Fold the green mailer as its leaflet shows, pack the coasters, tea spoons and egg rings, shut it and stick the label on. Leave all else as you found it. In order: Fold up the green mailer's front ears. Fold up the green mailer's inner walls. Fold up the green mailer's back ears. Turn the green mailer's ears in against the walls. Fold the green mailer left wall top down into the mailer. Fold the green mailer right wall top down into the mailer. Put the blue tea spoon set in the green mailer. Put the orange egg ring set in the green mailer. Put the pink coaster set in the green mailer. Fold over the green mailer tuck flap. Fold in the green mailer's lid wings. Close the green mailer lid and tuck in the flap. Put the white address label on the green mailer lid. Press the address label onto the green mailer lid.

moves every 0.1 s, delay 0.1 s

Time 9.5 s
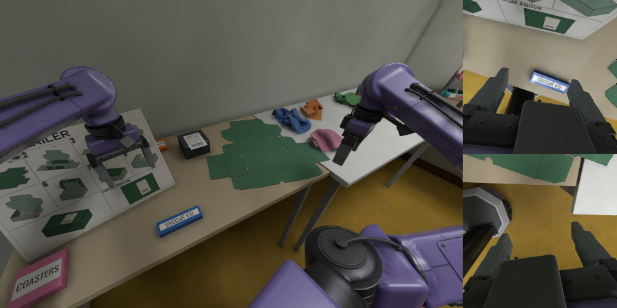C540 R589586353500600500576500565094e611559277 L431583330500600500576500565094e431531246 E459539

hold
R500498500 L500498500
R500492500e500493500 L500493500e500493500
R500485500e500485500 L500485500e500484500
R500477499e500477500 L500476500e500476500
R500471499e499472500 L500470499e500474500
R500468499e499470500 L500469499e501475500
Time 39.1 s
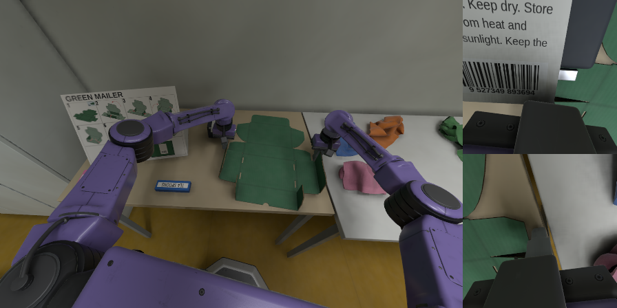C552 R595654366500600500599500483000e598587283 L491655384500600500599500484000e436579324 E513552

hold
R492502502 L506501502
R486503504 L510501503500501500500
R485502504 L510501502
R491501502 L504501502
R492493502500500503500
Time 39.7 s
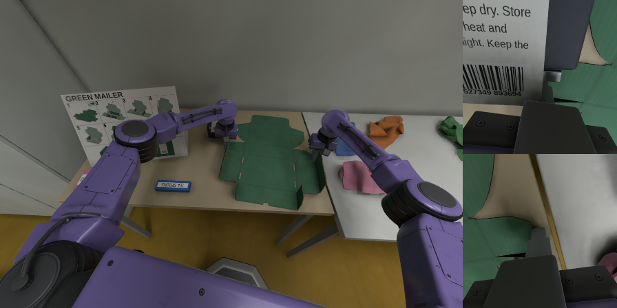C552 R592654367501600500599499483000e596587284 L493655384500600500599500483000e438580324 E513552

R490483502501500505500 L501501501
R487473503501500507500
R481469503502500509500e505492499
R472470505501500510500e499494502 L501501499
R461475507501499510500e494495504
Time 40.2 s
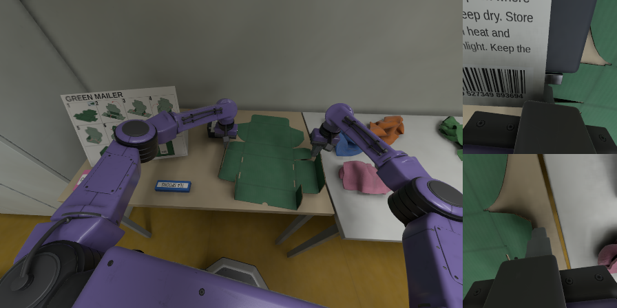C552 R590647367495600501598505482000e598584284 L493655385499600500599501483000e439580324 E513552

R449487509501499508500e487500507 L501501500
R443499510501499507500
R445514510
R453525508
R471531505 L500501500
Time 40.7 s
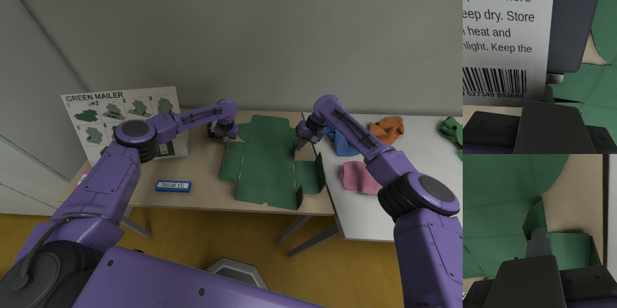C552 R566643372483599503597517483000e589585288 L493655384500600500599500483000e438580324 E513552

R488528502
R500521500 L502501500
R503515499 L503499500
L505491499500500498500
L506482499499500496500
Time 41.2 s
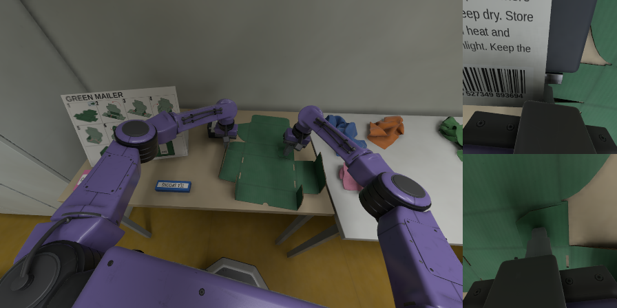C552 R561652372483598503597517483000e586588289 L493655384500600500599500483000e439579324 E513552

R501506500 L511474499499500493500e492492501
L516471498498500492500e495492501
R501506500 L526471496498500492500e500493499
L537475494498500492500
L550486492499500492500
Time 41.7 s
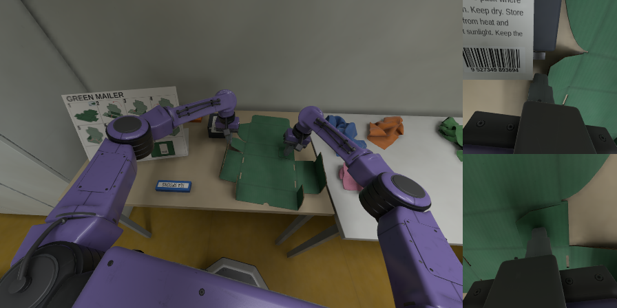C552 R562652373483599503597517483000e587588289 L499642384510600498598490483000e438575325 E513552

L557500492499500494500
L555515492
L547526493500500498500
L529531496e529520494
L512529499
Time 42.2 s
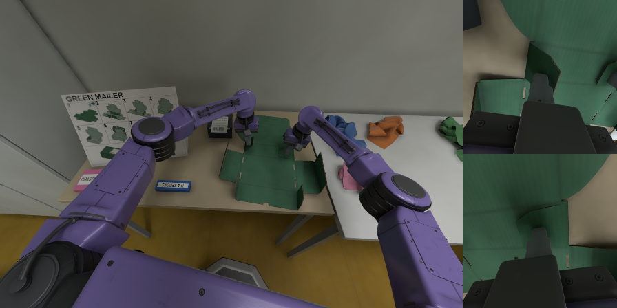C552 R562652373483598503597517483000e586588289 L522646379517599497597483483000e455580323 E513552

L501522501
R501504500 L497516502
R502493500e503500499 L498509502
R506481499e509495497
R516473498e515491495
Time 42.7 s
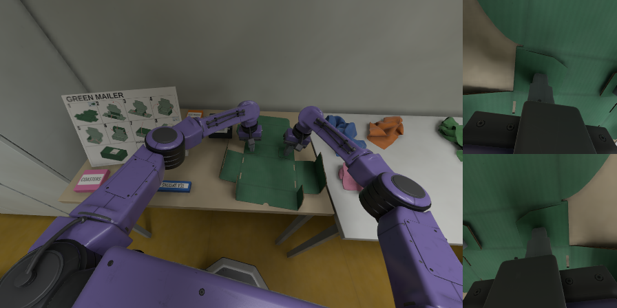C552 R562651372483599503597517483000e588587289 L523653379518598497597482483000e456583322 E513552

R527474496 L498502502
R537483495 L497491502
R539490492500498500500 L493479503
R525490481501488499500 L484472504
R507484469502476498500e533499478 L473474504
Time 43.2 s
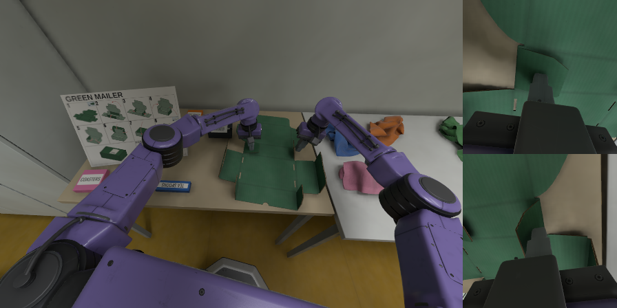C552 R574642370483599503597517483000e595584285 L522650379517598497597483483000e454581322 E513552

R493479461503467497500e534498474 L462482505
R489479458503463497500e530498475 L459490503
R486482458503462497500e526497477 L466496486e456495499
R484486457503462497540e522498478 L480497465499500500500e453494499
R483490455503463497540e519500480 L500497452499500498500
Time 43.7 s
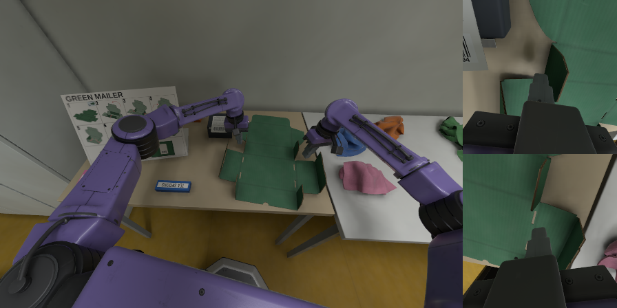C552 R573634353486599501594513531000e610582274 L507642379517598497597483483000e438576324 E513552

R483493454503463498540e518501479 L517498450499500495500
R485498453503462498540e517504478 L534500457498500492500
R487501453503462497540e516505477 L545501465497500490500
R488502453503462497540e514505478 L552501471497500489500
R488504454503464497540e513505478 L554502472498500489500
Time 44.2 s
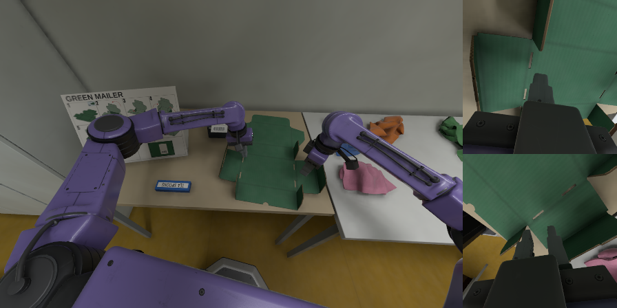C552 R566632333491600500561505579039e619583264 L516641360526597496595474483000e428575323 E513552

R489514459502468498540e510510480 L553501471498500489500
R491525467501474498516 L552503472498500489500
R494534480500484499500 L551510475498500490500
R497535492 L548519481499500493500
R499525498500498500500 L539525487500500496500e531519497
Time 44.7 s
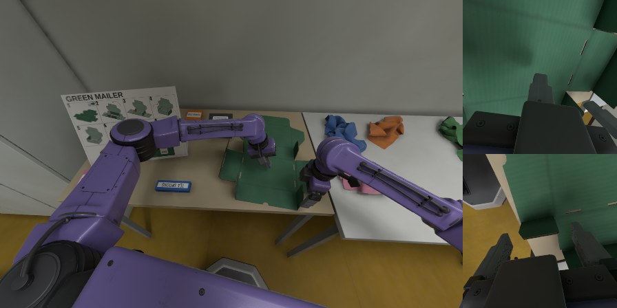C552 R562639316495600501519500598094e623588255 L540643347541591492589458485000e439579324 E513552

R500512500 L528526493500500498500
L515523497
L506517499
L501509500
L499506500
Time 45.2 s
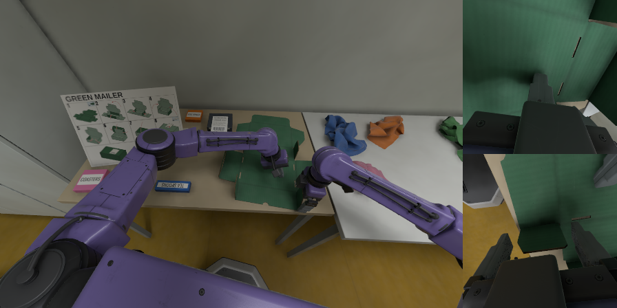C552 R562646315495600501517500599094e623590254 L552653343544589492588455485000e449586323 E513552

hold
hold
hold
R501496509 L499508500
R503491519500501500500 L499510500
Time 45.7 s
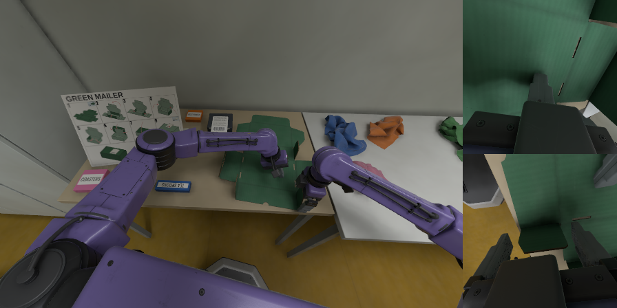C552 R562645316495600501517500599094e623590255 L552653343545589492587454485000e449586323 E513552

R505481528e492496516 L499511500
R506474532e491494518
R508474539
R509480546
R510493550
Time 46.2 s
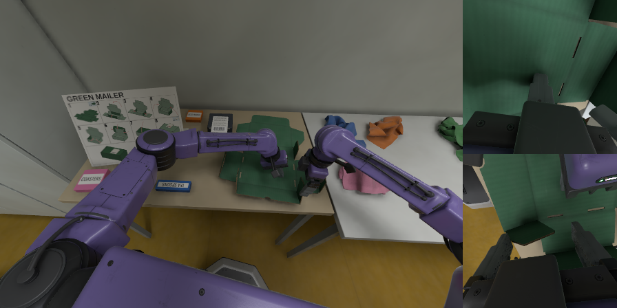C552 R564635331495600500518501598094e618587265 L552654344546589493587454484000e449586324 E513552

R510504550e479504525
R509516544e479512521
R508520536
R505505524
R504486518
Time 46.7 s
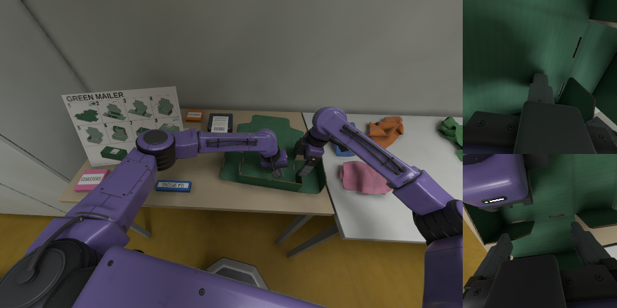C552 R567637347494600499518502598094e610588274 L552654344546589492587454485000e450586323 E513552

R506479528
R508487542e473494524
R509498553
R509505554
R508519542
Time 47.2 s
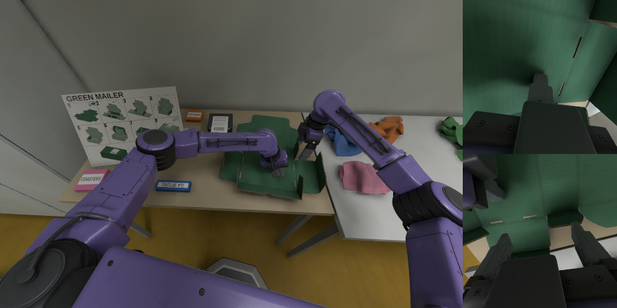C552 R571632366495600500518501598094e596584285 L552654343546589492587454485000e449586323 E513552

R506533526
R503539513
R502535506e491515501
R501523502
hold
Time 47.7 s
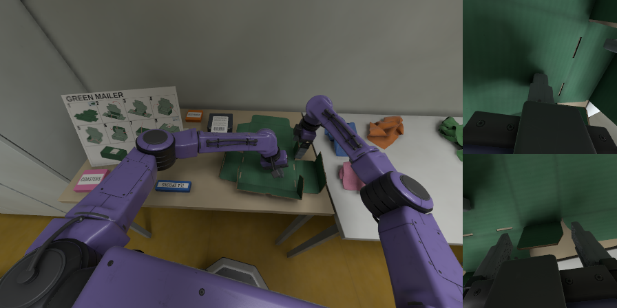C552 R572644372495600501518500598094e587587289 L552654344546589492587454485000e449586323 E513552

hold
hold
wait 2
R501502502
R501503503
hold
